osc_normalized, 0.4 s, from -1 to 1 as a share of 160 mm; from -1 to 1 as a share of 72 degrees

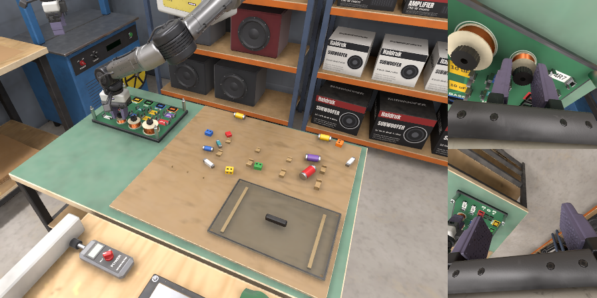R 420 -360 297, 0 1 -100, -57 -82 -1, 94. L 471 -11 50, 0 0 -100, 47 -88 0, 29. Base. Camera 1029 918 744, -60 -46 -66, -60 80 0

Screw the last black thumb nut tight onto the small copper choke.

[0.000, 0.000, 0.000, 0.000, 0.000, 0.000, -1.00, 0.000, 0.000, 0.000, 0.000, 0.001, 0.613, 0.39, 0.000, 0.000, 0.000]
